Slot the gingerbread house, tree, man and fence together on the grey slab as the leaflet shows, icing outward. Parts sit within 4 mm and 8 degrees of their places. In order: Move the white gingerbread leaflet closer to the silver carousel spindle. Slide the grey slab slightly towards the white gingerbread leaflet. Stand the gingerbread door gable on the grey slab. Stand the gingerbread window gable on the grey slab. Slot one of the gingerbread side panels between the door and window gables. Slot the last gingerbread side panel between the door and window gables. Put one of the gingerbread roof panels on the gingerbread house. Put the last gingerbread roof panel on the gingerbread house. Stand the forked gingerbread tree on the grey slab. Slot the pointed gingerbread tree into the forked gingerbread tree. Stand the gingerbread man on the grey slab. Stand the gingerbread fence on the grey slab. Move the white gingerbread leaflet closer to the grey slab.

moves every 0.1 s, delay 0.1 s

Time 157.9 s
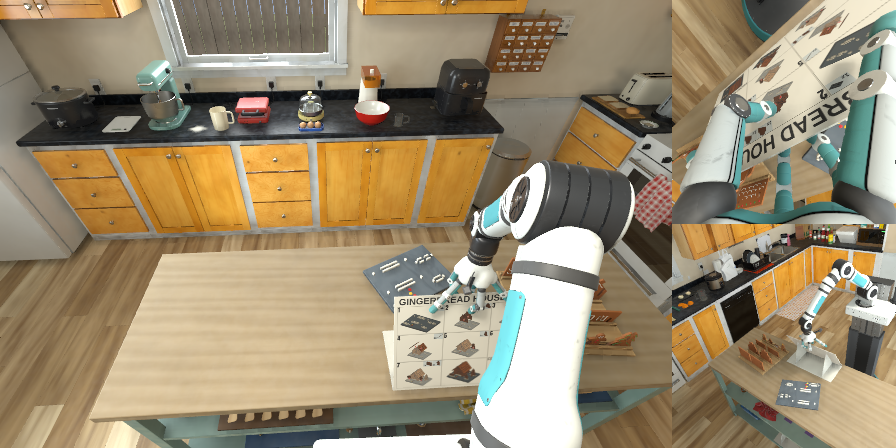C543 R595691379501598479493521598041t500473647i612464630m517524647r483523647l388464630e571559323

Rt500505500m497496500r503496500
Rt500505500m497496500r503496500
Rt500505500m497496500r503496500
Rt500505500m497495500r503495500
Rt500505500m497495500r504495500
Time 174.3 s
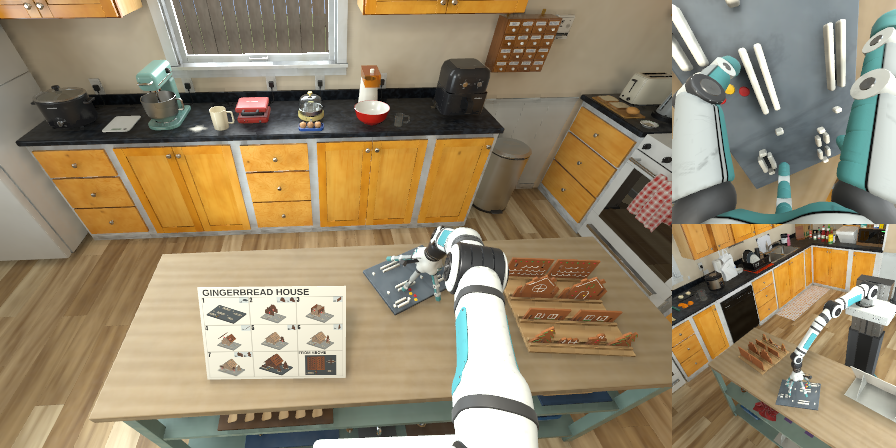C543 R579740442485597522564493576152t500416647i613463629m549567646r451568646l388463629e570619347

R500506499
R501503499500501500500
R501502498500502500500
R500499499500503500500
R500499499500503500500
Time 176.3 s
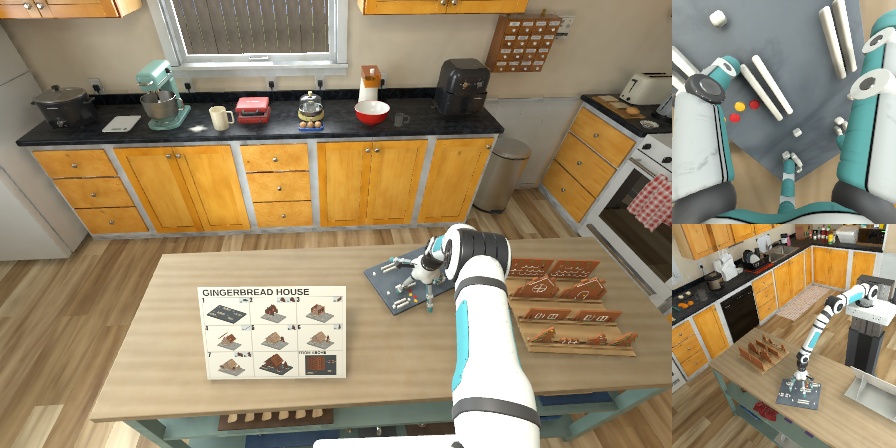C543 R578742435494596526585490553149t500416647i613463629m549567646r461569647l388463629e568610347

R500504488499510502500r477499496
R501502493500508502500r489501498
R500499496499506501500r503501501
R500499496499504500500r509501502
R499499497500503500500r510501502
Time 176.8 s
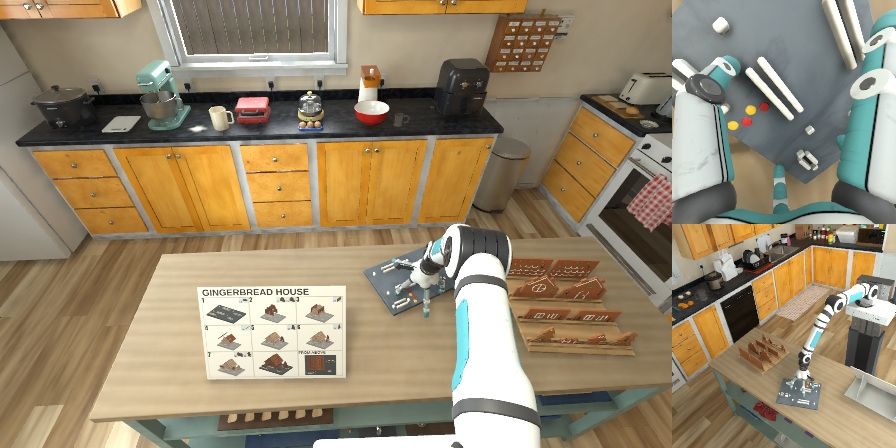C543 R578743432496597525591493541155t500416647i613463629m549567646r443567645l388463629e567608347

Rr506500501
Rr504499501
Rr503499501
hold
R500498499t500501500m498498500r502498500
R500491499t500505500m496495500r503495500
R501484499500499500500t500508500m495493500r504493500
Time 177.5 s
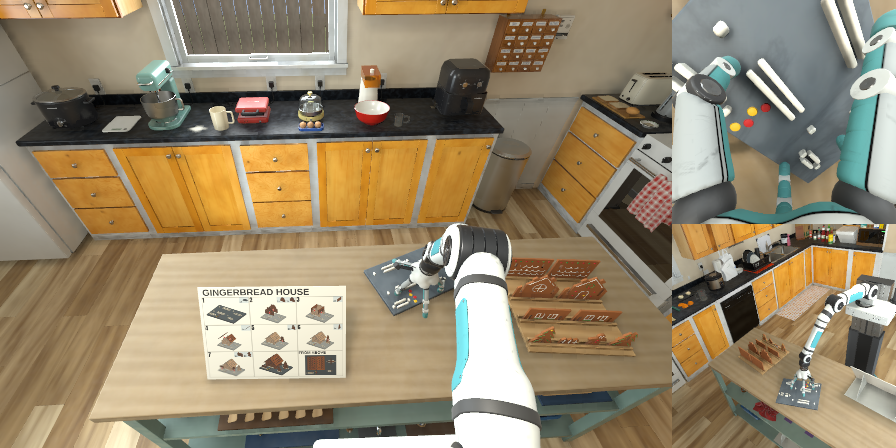C543 R578743431497597526592493540151t500416647i613463629m549567646r452568647l388463629e567607347

R504483500499492499500t500510500m494492500r505492500
R507488500498485498500t500509500m494492500r506492500
R508492501498479497500t500507500m493491500r506491500
R508495501498474497500t500505500m493491500r506491500
R507496501497473496500t500506500m493491500r506491500
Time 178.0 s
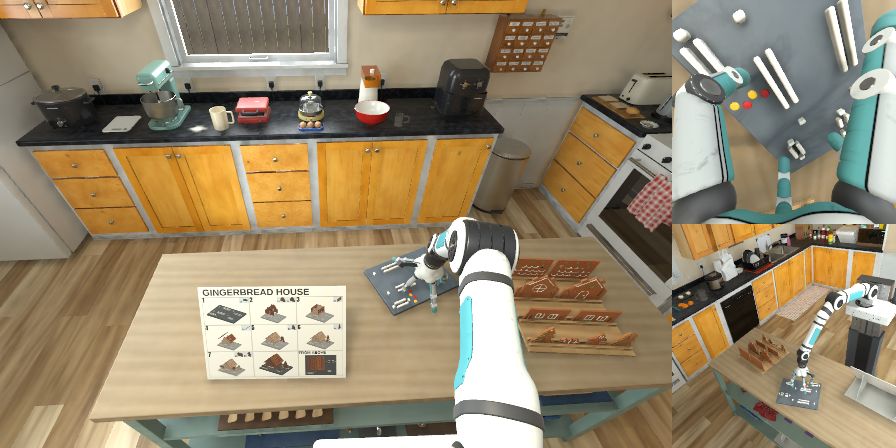C543 R580736432495597523581491558122t500430647i613463629m540555646r460556647l388463629e569603346

R507496502497473496500t500507500m494491500r507491500
R508497502497472496500t500508500m494491500r507491500
R508497501497472496500t500508500m493491500r507491500
R508497501497472496500t500508500m493490500r507490500
R508498501497472496500t500508500m493490500r507490500
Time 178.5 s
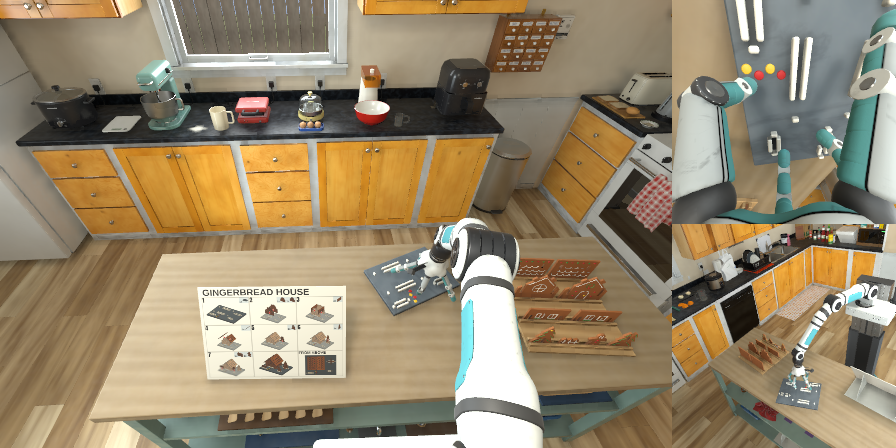C543 R584735433492599514540491591093t500440647i613463629m530541646r469542647l388463629e571609347

R507498501497473496500t500509500m493491500r507490500
R507498501497473496500t500510500m493491500r507491500
R507498501497473496500t500511500m493491500r507491500
R507498501497474496500t500511500m494491500r507491500
R506499501498477496500t500511500m497496500r503495500
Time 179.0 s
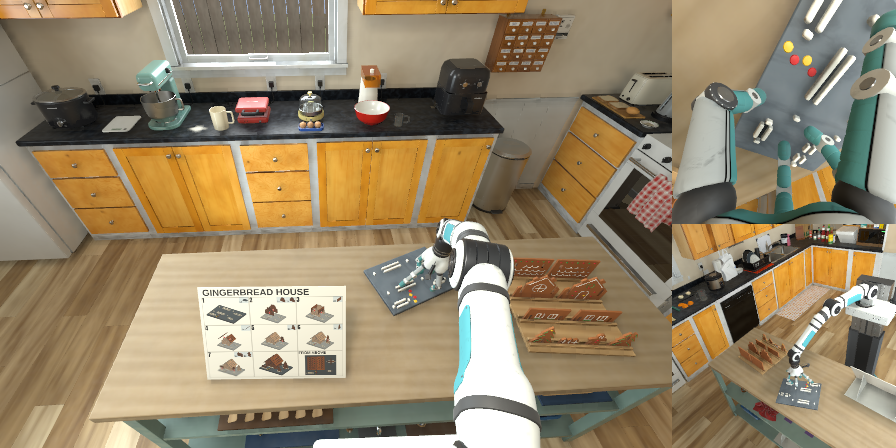C543 R588734434495600504487495599060t500455647i613463629m520527647r480528647l388463629e571617347

R506498501499481497500t500511500m498497500r503496500
R507498500499486498500t500511500
R507498500499491499500t500506500
R505499500499496499500t500502499m499498499r501498499
Rt500502500m500499500r500500499
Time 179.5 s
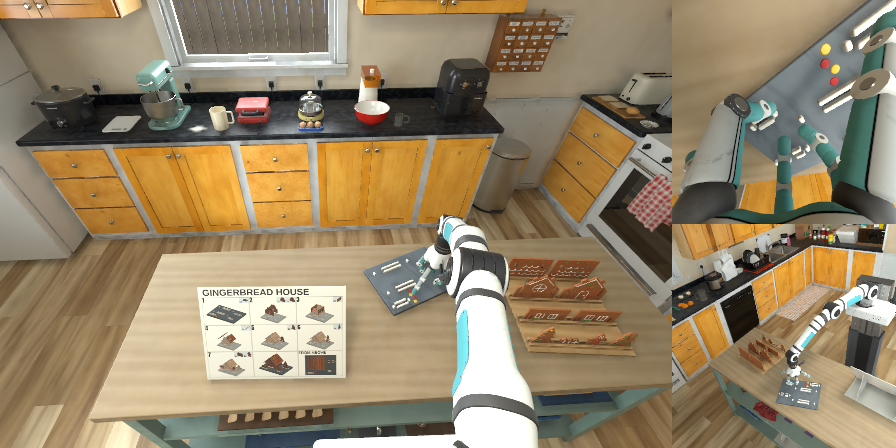C543 R592734435499600500456499590039t500472647i613463629m516522647r484522647l388463629e571623347

hold
R499499498
hold
R499499499
R498499499 B500499500
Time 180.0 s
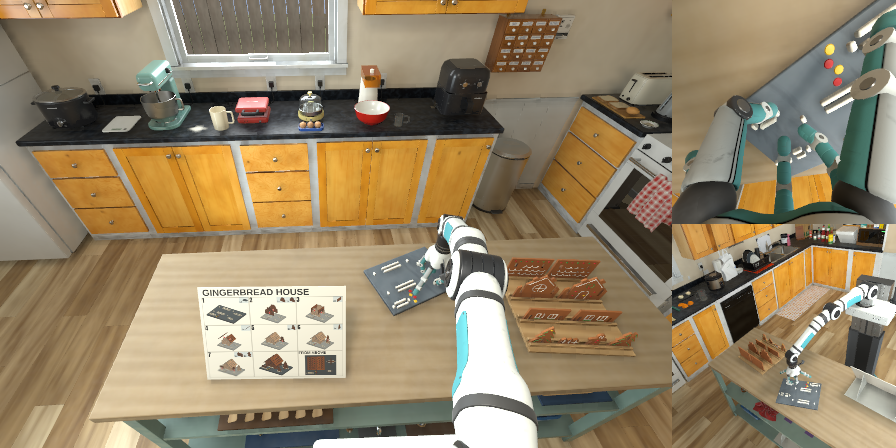C543 R593734435500600500455500589037t500474647i613463629m516521647r484522646l388463629e571624347

R498499498 B500498500
R498499498 B500497500
R497499498 B501496500
R496498498 B501496500
R495498498 B500495500
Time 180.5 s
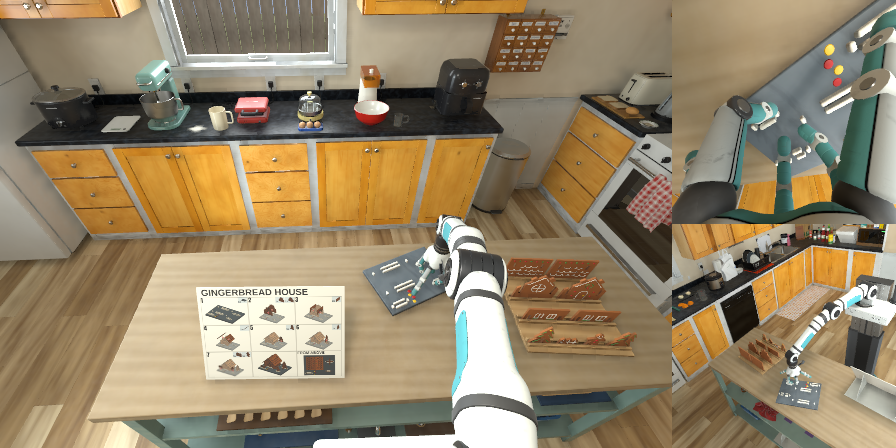C543 R591734435500600500455500589037t500474647i613463629m516521647r484522646l388463629e571623347

R494499498 B500494500
R494499497 B501493500
R493499497 B501493500
R492499498 B501492500
R491499498 B501492500
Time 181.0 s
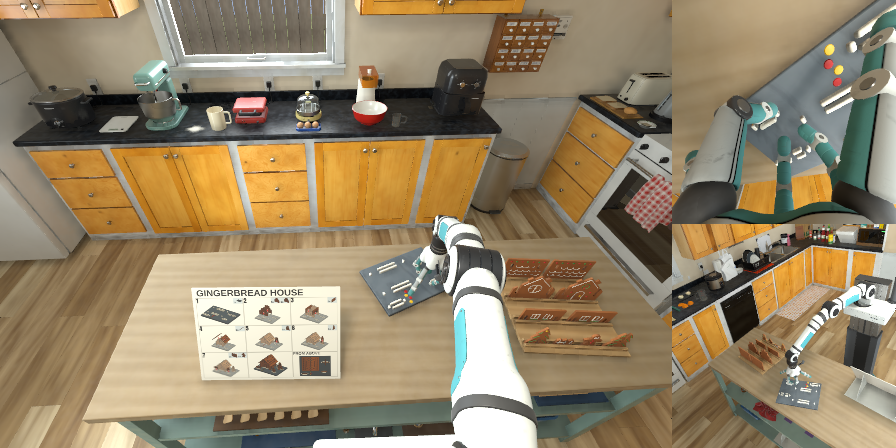C543 R588734434500600500455500589037t500474647i613463629m516521647r484522646l388463629e569620347

R491499497 B501491500
R490499497 B501490500
R490499497 B501489501
R489499497 B501489501
R488498497 B502488500
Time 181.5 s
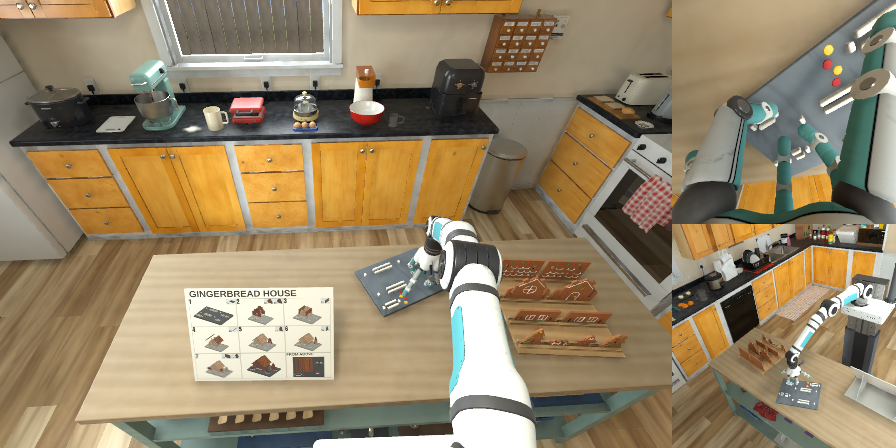C543 R583734433500600500455500589037t500474647i613463629m516521647r484522646l388463629e567617348

R487498497 B502488500
R488499497 B501487500
R487499497 B501487500
R487498497 B502486500
R486499497 B502486500
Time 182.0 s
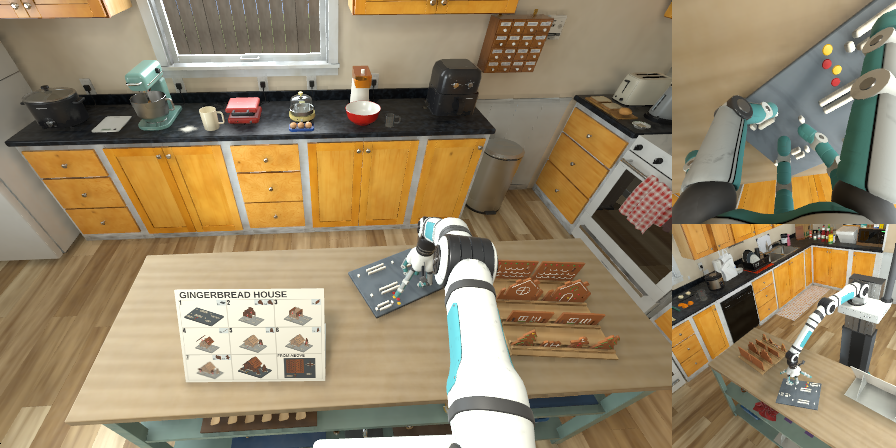C543 R576734432500600500455500589037t500474647i613463629m516521647r484522646l388463629e564614348

R485500497 B501485500
R485499496 B501485500
R485498496 B502484501
R485499497 B502484501
R484500497 B502484500
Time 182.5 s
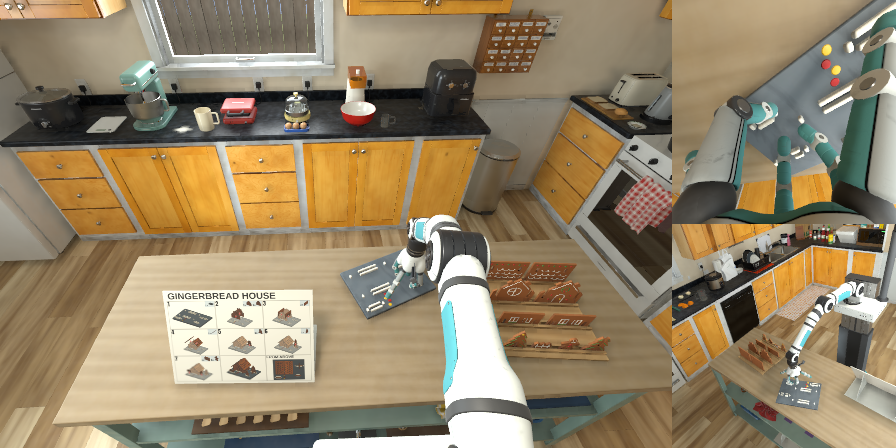C543 R567734431500600500455500589037t500474647i613463629m516521647r484522646l388463629e559611349

R484499496 B502484500
R484498496 B502483500
R484498497 B502483500
R484499496 B502483500
R483499496 B502483500
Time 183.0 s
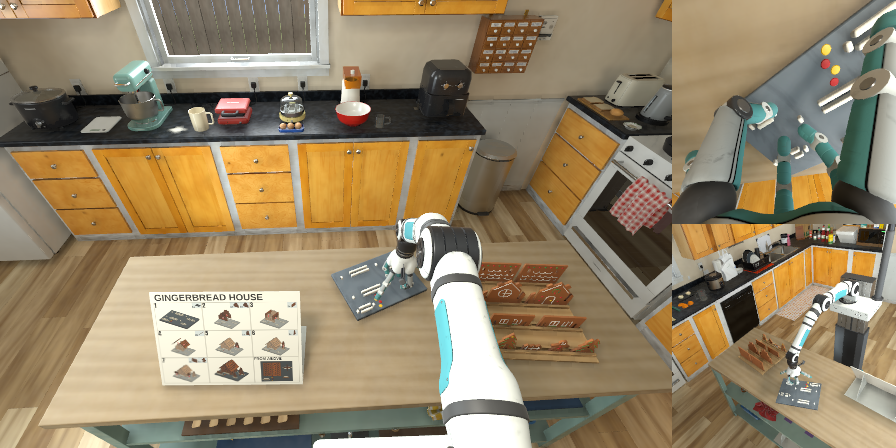C543 R558734429500600500455500589037t500474647i613463629m516521647r484522646l388463629e555608349

R484499497 B502483501
R484499497 B502483501
R483499496 B502483500
R483499496 B502483500
R483499497 B502483500
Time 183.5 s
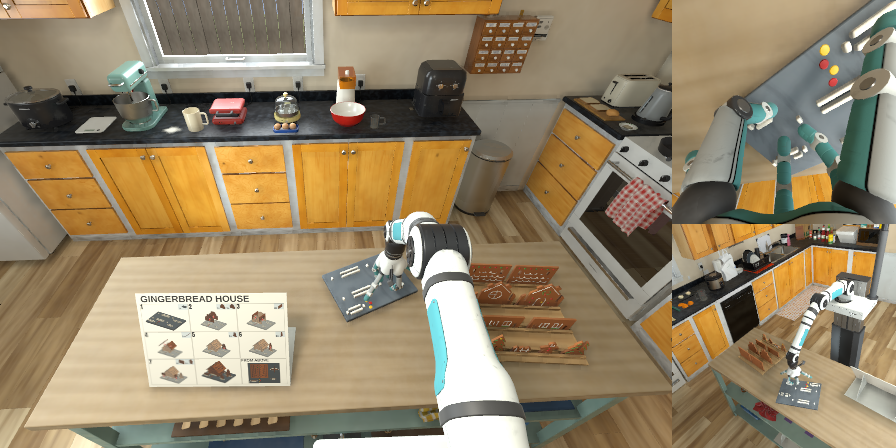C543 R549734428500600500455500589037t500474647i613463629m516521647r484522646l388463629e550607349

R484499497 B502483500
R485499496 B502483500
R484499496 B501483500
R484498497 B501484501
R485498496 B502484501
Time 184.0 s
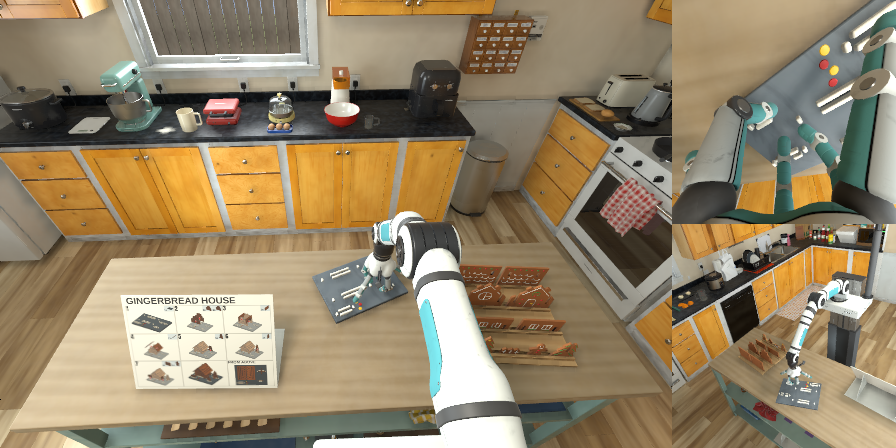C543 R540734426500600500455500589037t500474647i613463629m516521647r484522646l388463629e545605348

R484499497 B502484500
R485500497 B502484500
R486499496 B502485500
R486499497 B502485500
R487499497 B502485500
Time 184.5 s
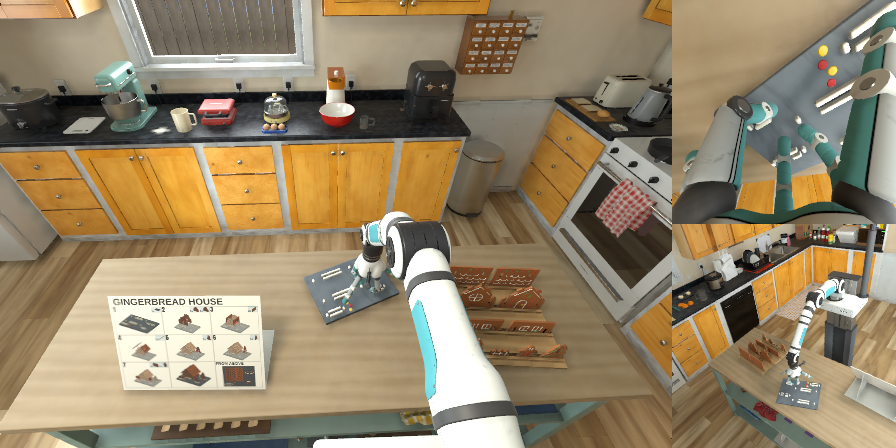C543 R531734425500600500455500589037t500474647i613463629m516521647r484522646l388463629e540605348

R487499497 B501486500
R487499497 B501487500
R488499496 B502487500
R489499497 B502487501
R489499498 B501488501
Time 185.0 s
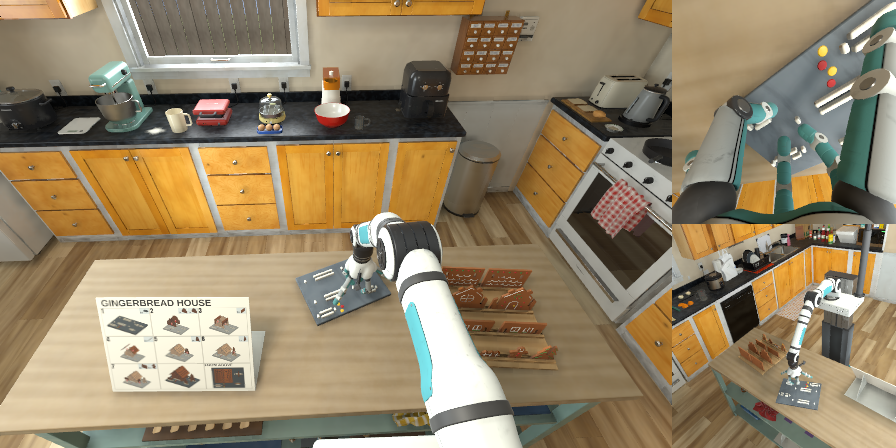C543 R523734424500600500455500589037t500474647i613463629m516521647r484522646l388463629e536605347

R489499497 B501489500
R490498497 B501489500
R491499498 B501489500
R492499498 B501490500
R493499497 B501491500
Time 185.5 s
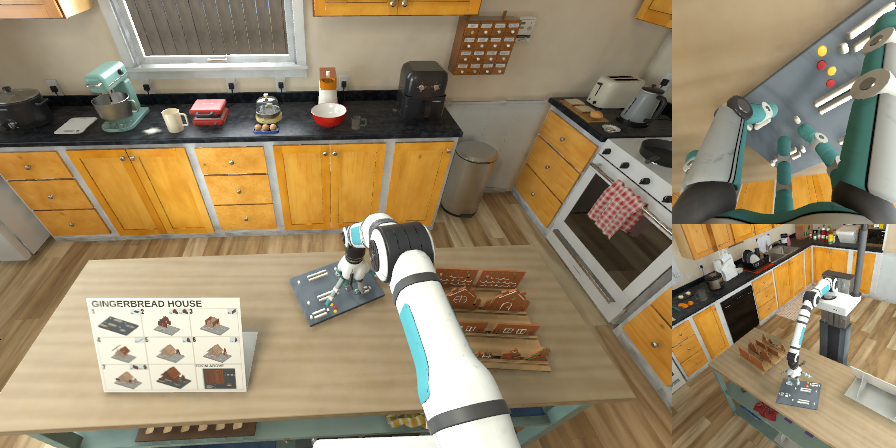C543 R517734423500600500455500589037t500474647i613463629m516521647r484522646l388463629e533605347

R493499498 B501492500
R493499498 B501493500
R494499498 B501493500
R495498498 B501494500
R496498498 B501495500
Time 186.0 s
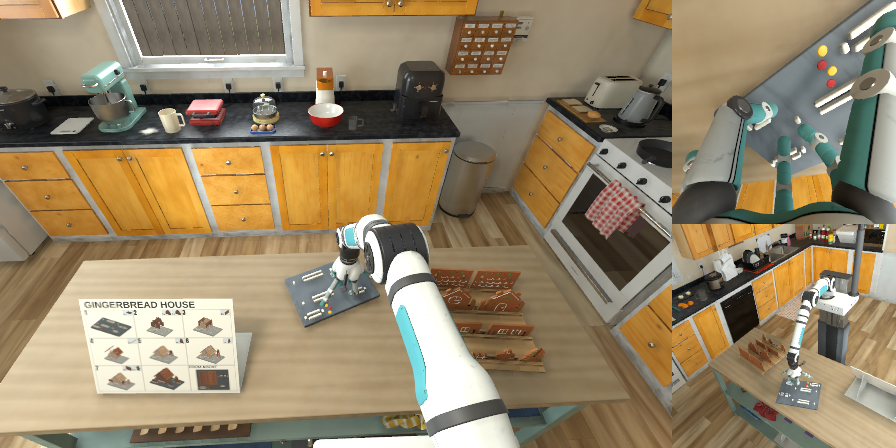C543 R513734422500600500455500589037t500474647i613463629m516521647r484522646l388463629e531605346

R496499498 B500495500
R497499498 B500496500
R499498498 B500497500
R499498499
R499499499 B500499500
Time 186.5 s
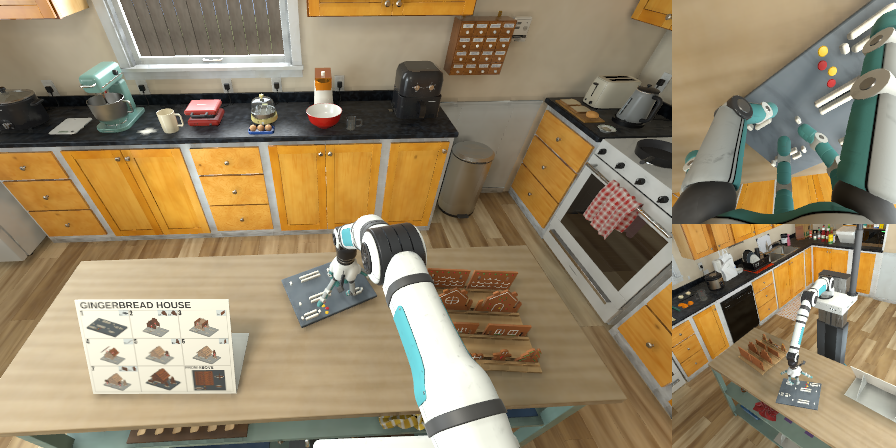C543 R510734422500600500455500589037t500474647i613463629m516521647r484522646l388463629e530605346

hold
R501499499
hold
hold
R506501501
R512503503
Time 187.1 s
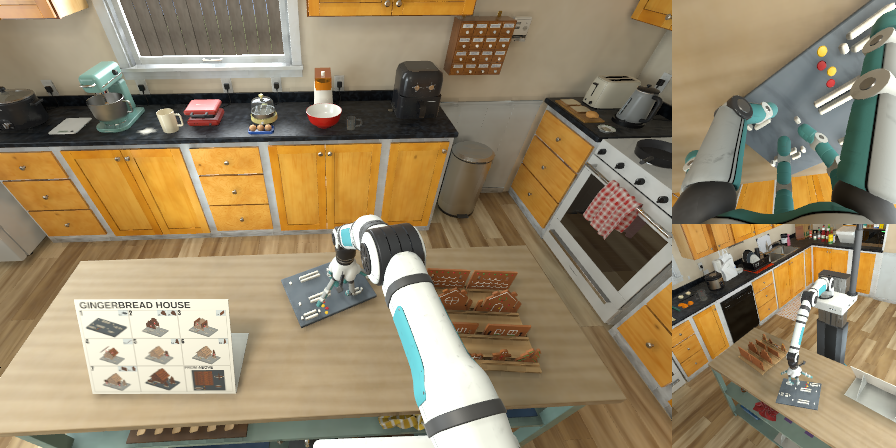C543 R510734422500600500455500589037t500474647i613463629m516521647r484522646l388463629e530605346

R517506505
R519508506
R518510506500501500500
R515509505
R510509503
